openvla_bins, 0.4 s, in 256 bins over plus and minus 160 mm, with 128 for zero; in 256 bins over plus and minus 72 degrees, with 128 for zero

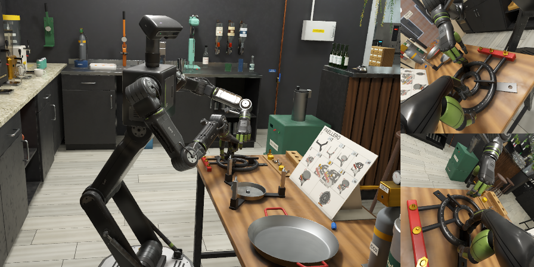R 128 110 1962, -5 96 28, 66 -18 73, 34, tips 15 23 125, 23 71 126, 6 71 125, -10 40 66, -21 39 60. L 210 65 2132, -4 96 28, 16 -27 95, 34, tips 15 -22 124, 24 -71 126, 6 -72 126, -10 -40 66, -22 -39 60. Base. Camera 734, 5 -96 -28

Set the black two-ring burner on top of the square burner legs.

127 159 138 128 129 128 90 128 128 128 128 128 128 128 128 128 128 128 128 128 128 128 127 159 137 128 128 128 91 128 128 128 128 128 128 128 128 128 128 128 128 128 128 128 128 128 128
